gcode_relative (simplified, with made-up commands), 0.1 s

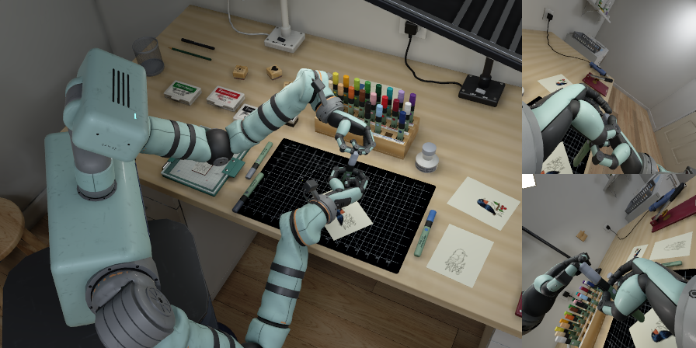R 570 62 202, 38 93 0, 90 -36 -26, 3, tips 13 27 90, 15 49 91, 5 38 53. L 576 44 259, -34 -92 -20, -93 29 22, 0, tips 15 -30 90, 15 -49 92, 6 -37 62. Camera 239 -739 1195, 11 65 -75, 96 -27 -10

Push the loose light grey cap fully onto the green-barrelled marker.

T1 G91 G1 X0.0 Y0.0 Z0.0 A0.0 B0.0 C0.0 S0.0
T2 G91 G1 X-0.5 Y0.0 Z-1.4 A0.0 B0.0 C0.0 S0.8
